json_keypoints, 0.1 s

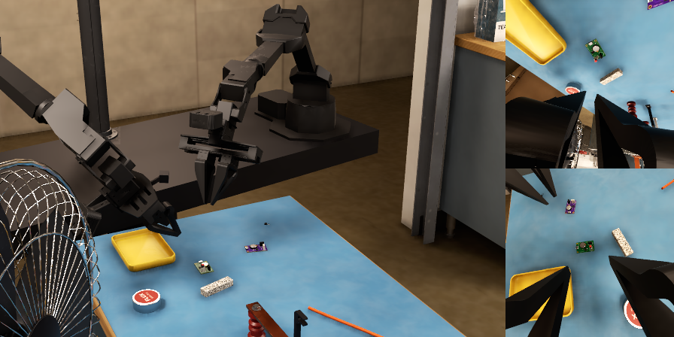R 460 -172 107, 6 58 -81, 99 -10 0, 44. L 443 -78 130, 30 -49 -82, 85 53 0, 11. Camera 1478 -709 698, -75 53 -39, 58 82 0
{"right": {"points": [452.0, -241.4, 204.8, 427.9, -168.6, 107.1, 491.4, -175.3, 107.3]}, "left": {"points": [406.6, -19.7, 228.5, 456.0, -69.7, 130.0, 429.3, -86.3, 130.0]}}

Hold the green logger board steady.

{"done": true}
